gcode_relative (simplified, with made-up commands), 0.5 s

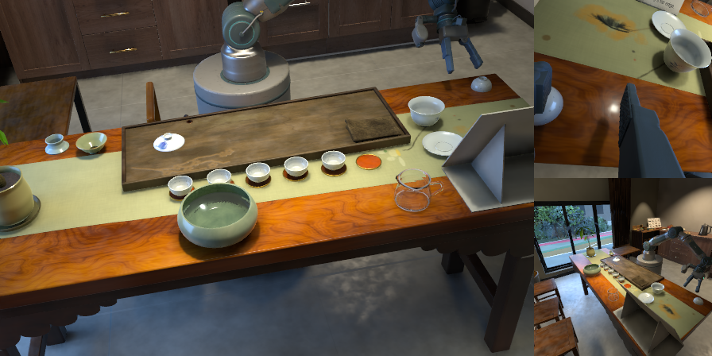R 483 523 61, 66 -36 -66, -44 -90 6, 78. Base. Camera 1690 -800 977, -70 36 -61, 50 86 -6

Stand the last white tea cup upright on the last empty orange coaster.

G91 G1 X8.4 Y64.2 Z-8.6 A-3.5 B-8.3 C5.5 S78.3
